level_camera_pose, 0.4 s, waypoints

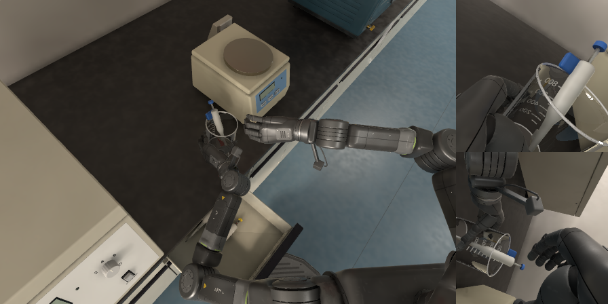R 147 654 467, -29 55 78, -93 4 -36, 56, tips 15 11 124, 21 82 125, 4 82 125, -12 82 122, -27 85 109. L 31 830 524, 25 40 88, 97 -4 -26, 96, tips 14 12 123, 21 -105 125, 5 -101 126, -12 -98 122, -28 -97 106. Camera 1114, 7 87 49, 100 -8 0
R537663367471555578407504464056t500500500i500500500m500500500r500500500l500500500 L508708381525540588597496474096t500500500i500500500m500500500r500500500l500500500

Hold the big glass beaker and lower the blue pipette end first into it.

Rt500499500m500501500 L471706377489541591599497513084t500460501i500533504m500520500r501509501l500498500
